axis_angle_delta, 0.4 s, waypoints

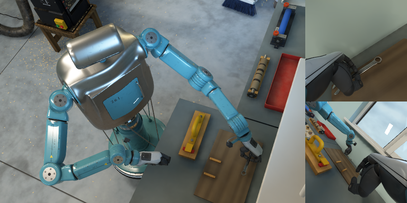R 489 -53 163, 24 28 -93, 62 69 37, 9, tips 17 30 107, 18 64 107, 7 44 74. L 694 276 38, 3 -26 -96, -89 -44 9, 2, tips 18 -34 106, 19 -57 108, 6 -44 64. Base. Camera 972 -217 1473, -49 21 -84, 61 78 -16

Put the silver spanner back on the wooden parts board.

right position: 0.0 0.0 0.0; gripper: 0.9; thumb: 0.0 0.0 0.0; index: 0.0 0.0 0.0; middle: 0.0 0.0 0.0
left position: 0.4 1.5 -1.6; rotation: 0.14 -0.01 0.99 2.8; gripper: 0.0; thumb: 0.0 -0.1 -0.1; index: 0.0 0.3 -0.2; middle: 0.0 0.0 0.0
